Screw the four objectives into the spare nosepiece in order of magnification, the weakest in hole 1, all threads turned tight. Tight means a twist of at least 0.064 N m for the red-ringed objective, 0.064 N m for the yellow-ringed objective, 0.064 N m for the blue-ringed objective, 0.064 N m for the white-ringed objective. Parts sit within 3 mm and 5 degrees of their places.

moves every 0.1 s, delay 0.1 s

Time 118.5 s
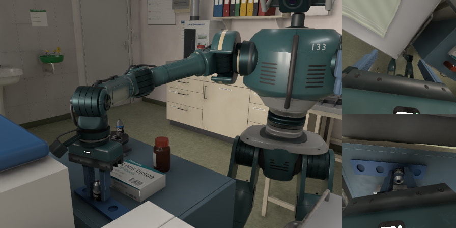C517 R458592388500600499409500542024e473540462 L584527362500600500407500537110e653484388

R500499500
R500494500500500500495
R500486500500499500500
R500475502500495500500
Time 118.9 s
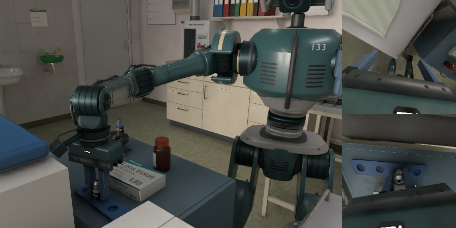C517 R458590388500600499409500541023e473539462 L584527362500600500407500537110e653484388

R500468505500489500500
R500465513500474501500
R500468522501458501500e489484520
R500475529501450500500
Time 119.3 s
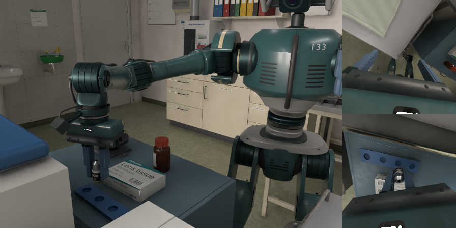C517 R458577392499600499401499513023e470533468 L584527362500600500407500537110e653484388

R500483533501448500500
R500489536501447501500
R500493537501447501500
R500497538500447500500
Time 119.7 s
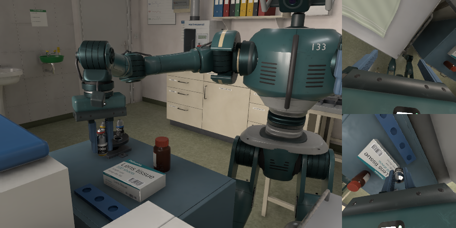C517 R458570407499600500422499438023e465531483 L584527362500600500407500537110e653484388

R500499538501447500500
R500500538501447500500
R500500537501447500500
R500501537500447501500
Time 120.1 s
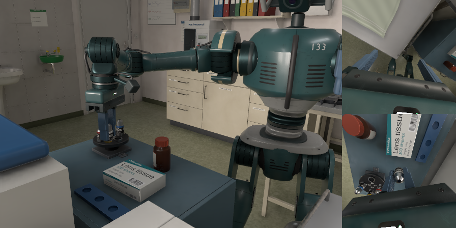C517 R458569424500600500490500400023e463530500 L584527362500600500407500537110e653484388

R500502538500447501500
R500503538501447500500
R500504537501448500500
R499510536500455500500
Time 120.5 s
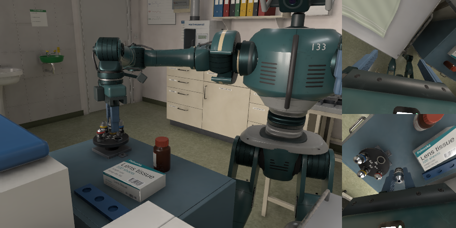C517 R458570441500600500565500424023e466526517 L584527362500600500407500537110e653484388

R500515533500465500500
R500516520500479500500
R500515507
R500510500501498500500
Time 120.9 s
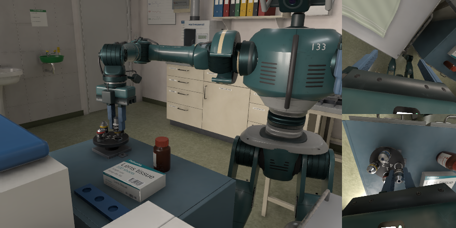C517 R458576452500600499591499459023e469522527 L584526362500600500407500537110e653484388

hold
hold
hold
R499502500
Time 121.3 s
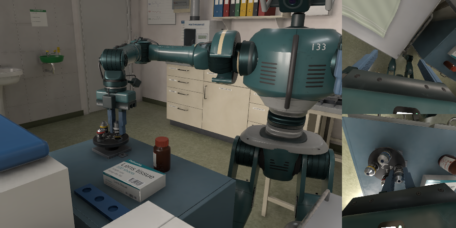C517 R458578452500600500591500460023e469522527 L584527362500600500407500537110e653484388

R499504501
R500504501
R500503500
R500503500
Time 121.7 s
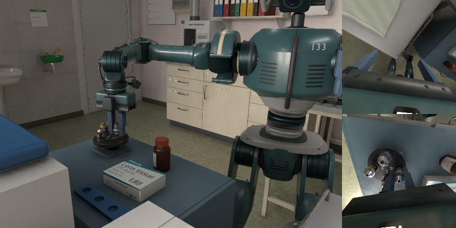C517 R458580452500600500591500460023e469522527 L584527362500600500407500537110e653484388

R500503500500505500500
R500502500500525501500
R500501500499547500500
R500501500499557500500
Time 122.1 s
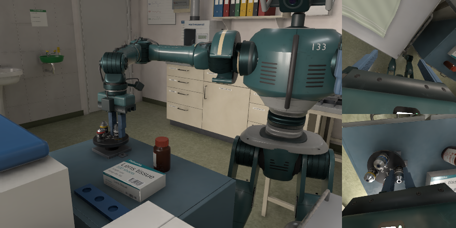C517 R458580452500600500570500429023e469522527 L584527362500600500407500537110e653484388

R500501500500559499500
R500501501499559499500
R499501501499559499500e499502501
R499501501499559499500
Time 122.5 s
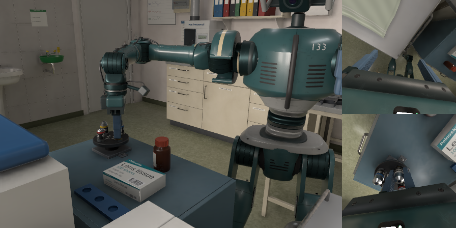C517 R458580452500600500489500401023e469523527 L584527362500600500407500537110e653484388

R499501501499560499500
R499501501499560499500
R500501501499559499500
R500501501500559499500
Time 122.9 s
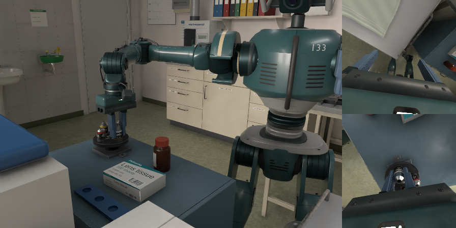C517 R458581452500600499415499447023e469523527 L584527362500600500407500537110e653484388

R500501501500559499500
R500500501500559499500
R500500501500560499500
R500500501499560499500
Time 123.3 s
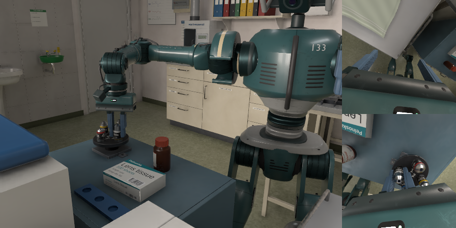C517 R458581452500600500406500533023e469523527 L584527362500600500407500537110e653484388

R500500501499559499500
R500500501499559499500
R500500501499559499500
R500500501499559499500
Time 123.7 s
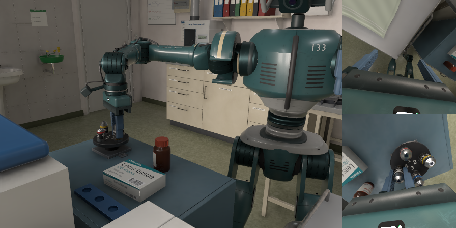C517 R458581452499600500467500594023e469522527 L584527362500600500407500537110e653484388

R501500501499559499500
R501500501499559499500
R501500501499559499500e500503501 Le500500499
R500500501499559499500
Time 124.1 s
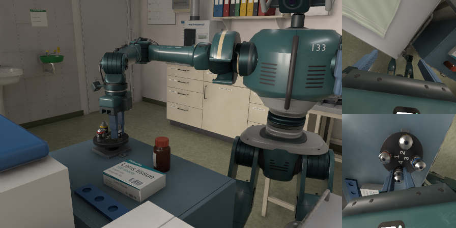C517 R458581452499600500552500585023e469523527 L584527362500600500407500537110e653484388

R500500500498557499500
R500500500499536499500
hold
R500500500500502500500
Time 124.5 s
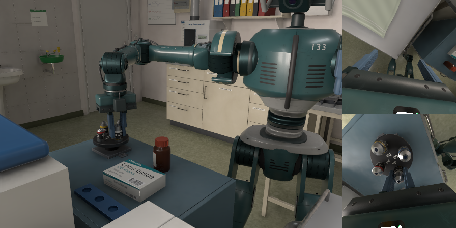C517 R458581452500600500589500546023e469523527 L584527362500600500407500537110e653484388

hold
hold
R500500500500497500510
R500500500500491500508
R500500500500471500500
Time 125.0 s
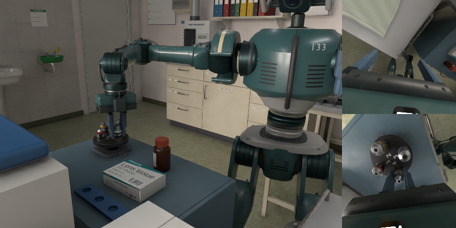C517 R458581452500600500587500549031e469523527 L584527362500600500407500537110e653484388

R500500500500451501500
R500500500500443501500
R500500500500441501500
R500500500500441501500
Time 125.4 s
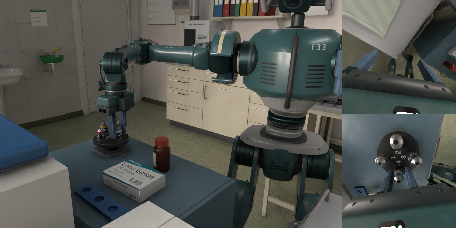C517 R458581452500600500534501594031e469523527 L584527362500600500407500537110e653484388

R500500500501441501500
R500500500501441501500
R500500500501441501500
R500500501501440500500
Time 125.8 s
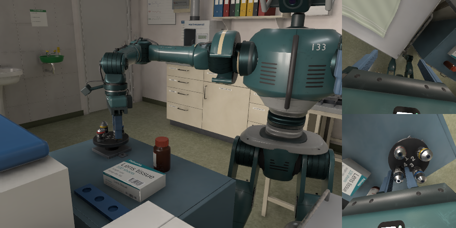C517 R458581452499600500448500585031e469523527 L584527362500600500407500537110e653484388

R500500500501440500500
R500500500500441501500
R500500500500441501500
R500500500500441501500
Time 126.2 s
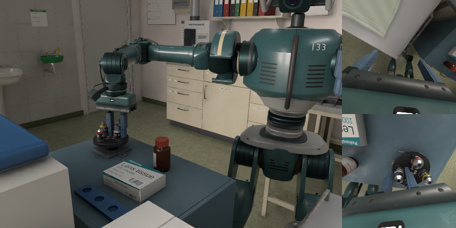C517 R458581452500600500401500512031e469522527 L584527362500600500407500537110e653484388

R500500500501441501500
R500500500501441501500
R500500500500441501500
R500500500500441501500
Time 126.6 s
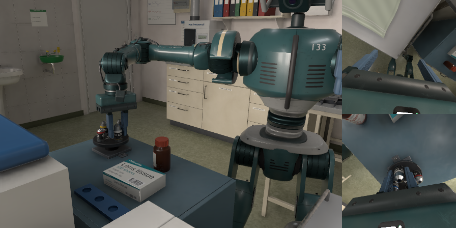C517 R458581452500600500429500430031e469522527 L584527362500600500407500537110e653484388

R500500500501441501500e499503500
R500500500501441501500
R500500500500441500500
R500500500500440500500
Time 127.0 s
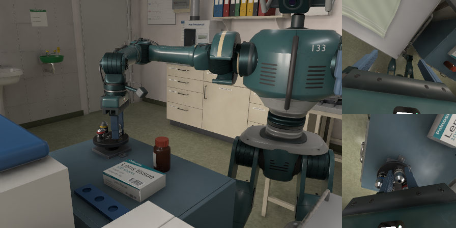C517 R458581452500600500510500401031e469523527 L584527362500600500407500537110e653485388

R500500500500445501500
R500500500500466501500
R500500500500488501500
R500500500500498500500
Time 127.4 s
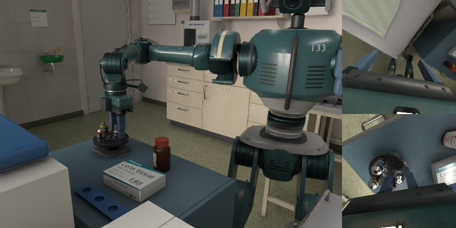C517 R458581452500600499568500427031e469523527 L584527362500600500407500537110e653485388

hold
hold
R500500500500503500489
R500500500500509500500
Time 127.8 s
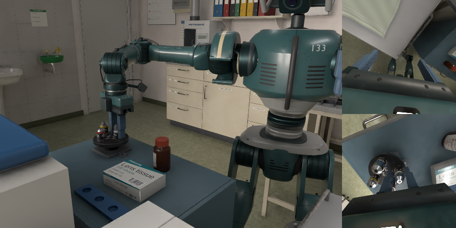C517 R458581452500600499568500427031e469523527 L584527362500600500407500537110e653485388

R500500500500529500500
R499500500500549499500
R499500500500557499495
R499500501500559499500
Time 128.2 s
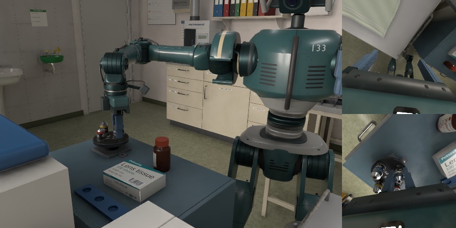C517 R458581452500600500522500402023e469523527 L584527362500600500407500537110e653485388

R499500501499560499500
R499500501499560499500
R499500501500559500500
R499500501500559500500
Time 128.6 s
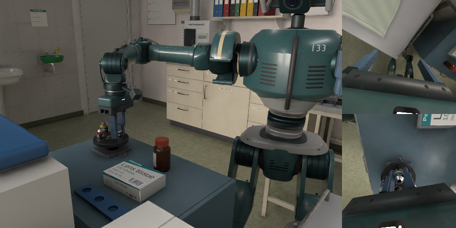C517 R458581452500600500437500422023e469523527 L584527362500600500407500537110e653485388

R500500501499559499500
R500500501499559499500
R500500501500559499500
R500500501500560499500
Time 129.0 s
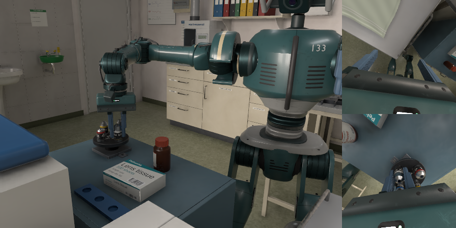C517 R458581452500600499400500500023e469522527 L584527362500600500407500537110e653485388

R500500501500560499500
R500500501499559499500
R500500501499559499500
R500500501499559499500
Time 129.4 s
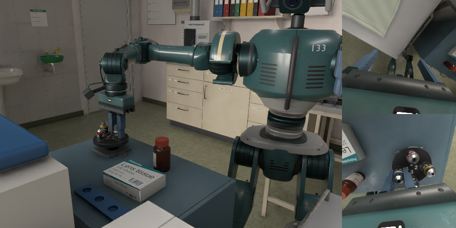C517 R458581452499600500438500578023e469522527 L584527362500600500407500537110e653485388

R500500501499559499500
R501500501499559499500
R501500501499559498500
R501500501499559498500
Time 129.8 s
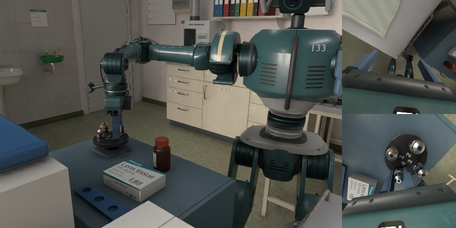C517 R458581452499600500522500597023e469522527 L584527362500600500407500537110e653485388

R500499501499560499500
R500499501499556499500e499502501
R500499500499534500500
R500499500500512500500
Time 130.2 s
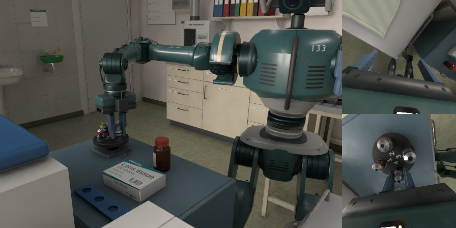C517 R458581452500600500587500549023e469523527 L584527362500600500407500537110e653485388

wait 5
R500498501
hold
hold
hold
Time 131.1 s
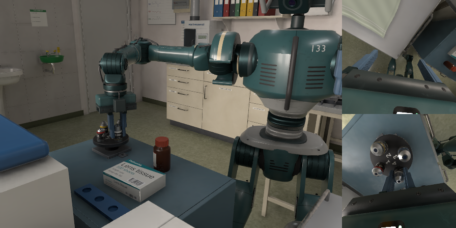C517 R458581452500600500589500546023e469523527 L584527362500600500407500537110e653485388

R500498500500497500510
R500498500500491500508
R500498501500471501500
R500500500500452501500
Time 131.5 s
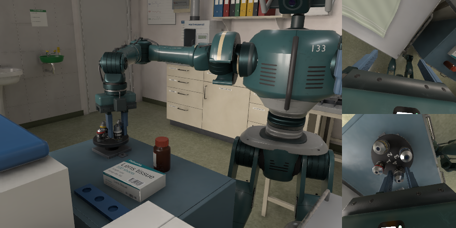C517 R458580452500600500577500563031e469522527 L584527362500600500407500537110e653485388

R500501500500443501500
R501501500501441500500
R501500500501441501500
R500500500500441501500
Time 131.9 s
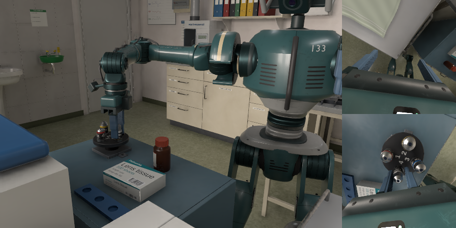C517 R458580452500600500501500600031e469522527 L584527362500600500407500537110e653485388

R500500500500441501500
R500500500501440500500
R500500500501440501500
R500500500500441501500
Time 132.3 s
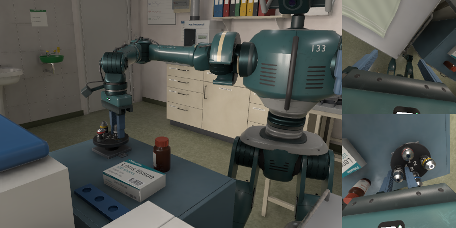C517 R458580452500600500422500563031e469522527 L584527362500600500407500537110e653485388

R500500500500441501500
R500500500501441501500
R500500500501441501500
R500500500501441501500
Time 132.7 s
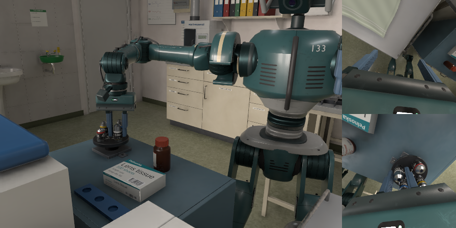C517 R458580452500600500402500478031e469522527 L584527362500600500407500537110e653485388

R500500500500441501500
R500500500500441500500
R500500500501441501500
R500500499501441501500
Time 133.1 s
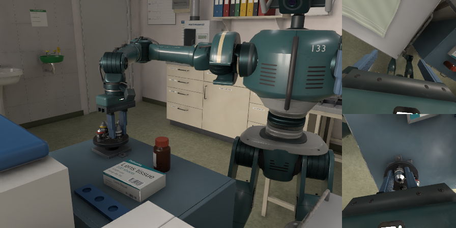C517 R458580452500600500456500410031e469522527 L584527362500600500407500537110e653485388

R500500500500440501500e499503500
R500500500500441501500
R500500500500441501500
R500500500501445501500
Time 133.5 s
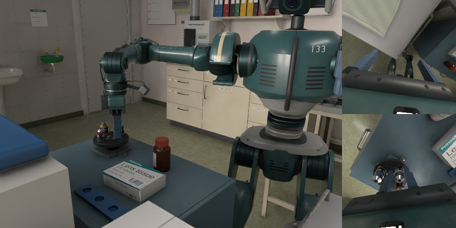C517 R458580452500600499543500410031e469523527 L584527362500600500407500537110e653485388

R500500500501466500500
R500500500500488500500
hold
hold
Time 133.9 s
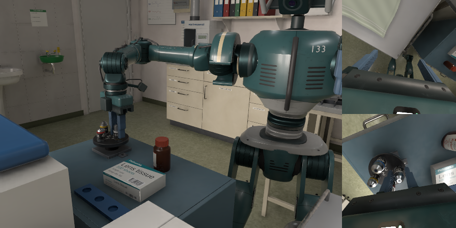C517 R458580452500600500568500427031e469522527 L584527362500600500407500537110e653485388

hold
hold
R500501500
hold
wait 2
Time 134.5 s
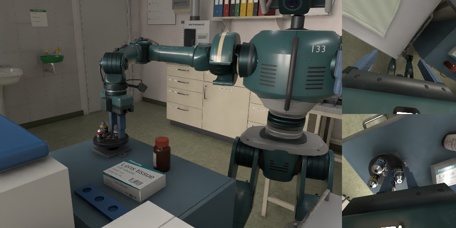C517 R458581452500600500568500427031e469522527 L584527362500600500407500537110e653485388

R500500500500503500488
R500500500500509500500
R500500500500528500500
R499500500500548499500
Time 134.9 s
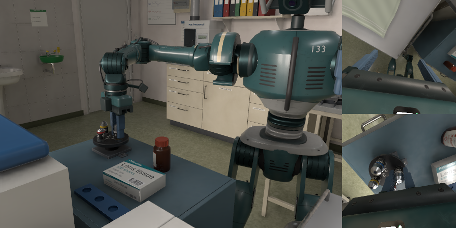C517 R458581452500600500552500414023e469523527 L584527362500600500407500537110e653485388

R499500500499557499500
R499500501499559499495
R499500501500560499500
R499500501499560499500
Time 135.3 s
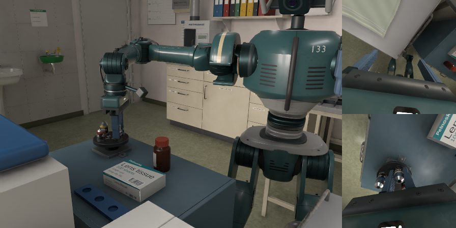C517 R458581452500600500467500406023e469522527 L584527362500600500407500537110e653485388

R499500501499559499500
R499500501500559499500
R499500501500560500500
R500500501500560500500
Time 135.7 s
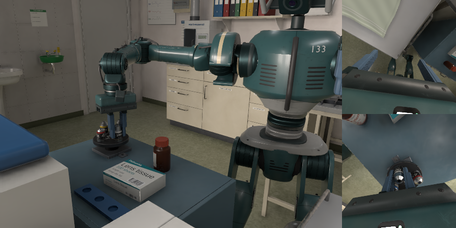C517 R458581452500600500405500467023e469522527 L584527362500600500407500537110e653485388

R500500501500559499500
R500500501499559499500
R500500501499559499500
R500500501500559499500
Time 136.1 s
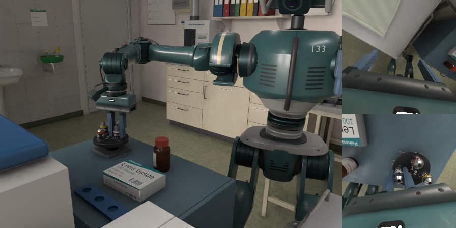C517 R458581452500600499416500554023e469522527 L584527362500600500407500537110e653485388

R500500501500559499500
R500500501499559499500
R500500501499559499500
R501499501499560499500
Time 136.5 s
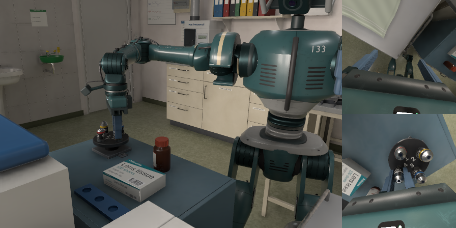C517 R458581452499600500489500599023e469522527 L584527362500600500407500537110e653485388

R501499501499560499500
R501499501499559499500
R500499501498559499500
R500499500498555499500e500501502
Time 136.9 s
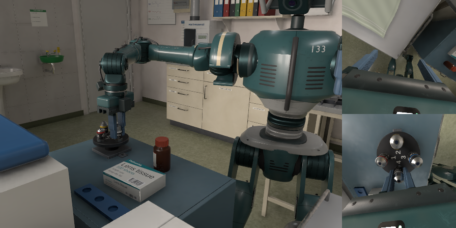C517 R458581452500600500571500570023e469522527 L584527362500600500407500537110e653485388

R500499500499534499500
R500499500500512500500
hold
hold
